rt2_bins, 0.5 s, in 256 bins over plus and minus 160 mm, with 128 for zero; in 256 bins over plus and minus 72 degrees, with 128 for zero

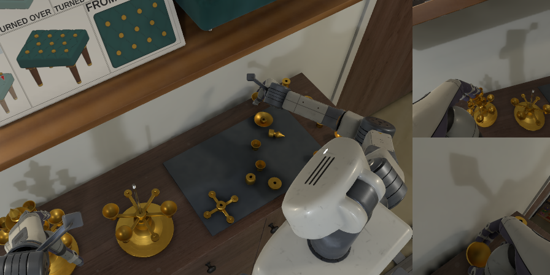R 624 -488 40, 38 14 -91, 34 -94 0, 37, tips 15 20 124, 24 72 125, 7 72 125, -10 40 62, -21 39 57. L 400 361 521, 0 -34 -94, -100 0 0, 96, tips 15 12 123, 21 -106 124, 4 -106 125, -13 -107 122, -28 -104 102. Base. Camera -28 391 1351, 41 -39 -83, -68 -73 1

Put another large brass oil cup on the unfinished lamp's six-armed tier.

0 120 187 157 128 128 141 197 128 131 128 128 128 128 128 128 128 128 128 126 128 129 125 128 128 128 128 128 128 0 128 128 128 128 128 128 128 128 128 128 128 128 128 128 128 128 128 128
